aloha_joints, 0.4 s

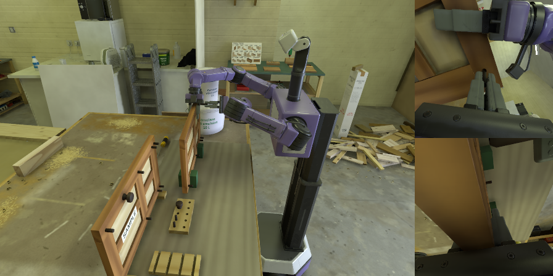R joints 112 19 83 72 95 94 114, 554 11 284, 0 38 -93, -100 0 0, 28. L joints 113 -1 75 110 -24 129 125, 495 -98 313, 100 0 0, 0 -50 87, 9. Torso joints 787. Base. Camera 363 1205 866, 9 -86 -51, -100 -10 0
[1.967, -0.009, 1.302, 1.920, -0.417, 2.257, 2.190, 0.09, 1.961, 0.335, 1.441, 1.256, 1.660, 1.649, 1.983, 0.30, 0.787, 0.000, 0.000, 0.000]

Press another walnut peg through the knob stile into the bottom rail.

[1.945, 0.004, 1.312, 1.899, -0.407, 2.216, 2.184, 0.00, 1.933, 0.337, 1.441, 1.256, 1.664, 1.624, 1.984, 0.19, 0.786, 0.000, 0.000, 0.000]
